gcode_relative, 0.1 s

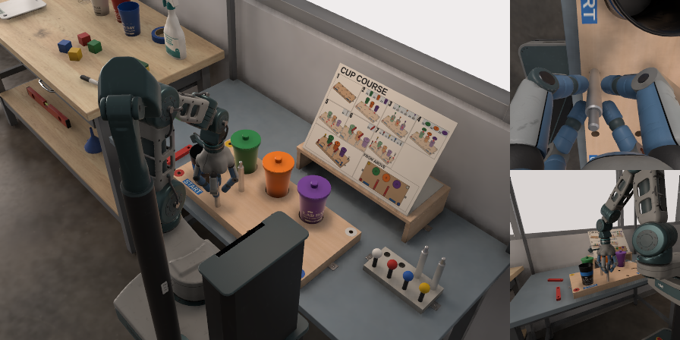R 300 -261 80, 0 0 -100, -71 -70 0, 27, tips 0 -24 158, 23 0 157, 0 23 157, -23 0 157. Base. Camera -644 438 1226, 55 -49 -68, -67 -74 0

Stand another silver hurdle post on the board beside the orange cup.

G91 G1 X-0.6 Y-0.9 Z20.3 A0.0 B0.0 C0.0 S32.3
